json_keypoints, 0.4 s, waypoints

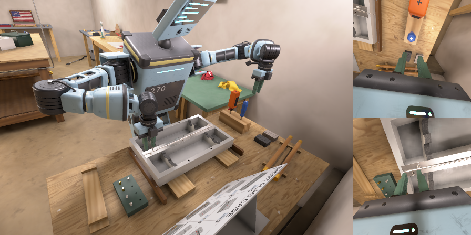R 368 -250 120, 1 0 -100, 0 100 0, 25. L 437 378 273, 0 -1 -100, -1 100 -1, 28. Base. Camera 887 -519 643, -66 52 -54, 59 81 6
{"right": {"points": [367.6, -250.7, 240.3, 368.5, -273.0, 120.3, 368.5, -227.8, 120.4]}, "left": {"points": [436.3, 379.6, 392.6, 436.4, 402.1, 272.2, 436.8, 353.9, 272.9]}, "base": [0.0, 0.0, 0.000]}

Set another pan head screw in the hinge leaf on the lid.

{"right": {"points": [401.1, -334.3, 229.2, 401.6, -360.4, 109.3, 401.6, -309.3, 109.0]}, "left": {"points": [436.4, 378.9, 392.7, 436.5, 401.5, 272.4, 436.9, 353.3, 273.0]}, "base": [0.0, -0.1, 0.000]}
